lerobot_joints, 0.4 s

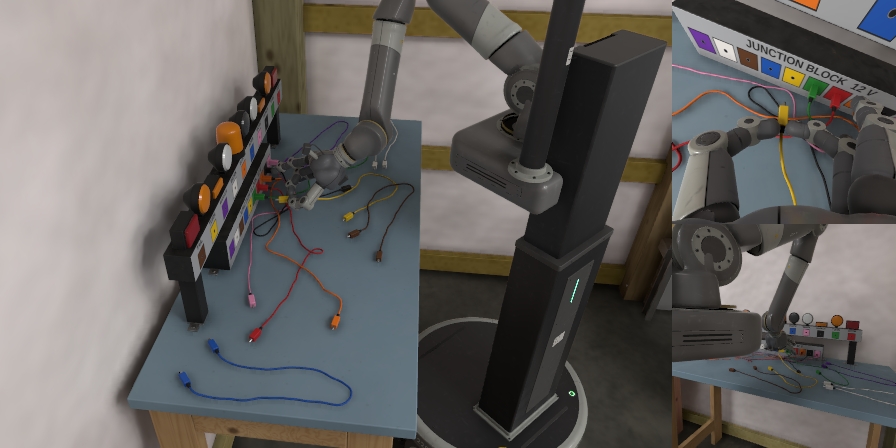R joints -12 53 31 131 12 -52 61, 450 426 919, 44 64 -64, 87 -47 13, 6, tips 0 -17 158, 30 95 176, 0 13 160, -30 94 176. Torso joints 859. Base. Camera -620 1118 1778, 63 -50 -60, -62 -78 0
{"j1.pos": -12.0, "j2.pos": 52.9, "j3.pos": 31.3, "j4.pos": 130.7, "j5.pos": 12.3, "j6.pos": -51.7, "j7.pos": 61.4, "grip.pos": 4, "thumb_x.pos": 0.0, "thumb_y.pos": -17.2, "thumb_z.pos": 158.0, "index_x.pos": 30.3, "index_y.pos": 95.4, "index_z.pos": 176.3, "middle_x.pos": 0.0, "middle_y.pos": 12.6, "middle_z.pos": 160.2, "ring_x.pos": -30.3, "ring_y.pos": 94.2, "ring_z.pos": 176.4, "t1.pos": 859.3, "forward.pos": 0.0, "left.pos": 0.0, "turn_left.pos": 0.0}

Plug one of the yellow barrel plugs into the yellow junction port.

{"j1.pos": -25.3, "j2.pos": 56.6, "j3.pos": 29.2, "j4.pos": 121.6, "j5.pos": 37.3, "j6.pos": -58.3, "j7.pos": 64.2, "grip.pos": 0, "thumb_x.pos": 0.0, "thumb_y.pos": -8.2, "thumb_z.pos": 152.9, "index_x.pos": 30.3, "index_y.pos": 95.3, "index_z.pos": 176.4, "middle_x.pos": 0.0, "middle_y.pos": -3.0, "middle_z.pos": 151.3, "ring_x.pos": -30.3, "ring_y.pos": 94.1, "ring_z.pos": 176.4, "t1.pos": 860.7, "forward.pos": 0.0, "left.pos": 0.0, "turn_left.pos": 0.0}
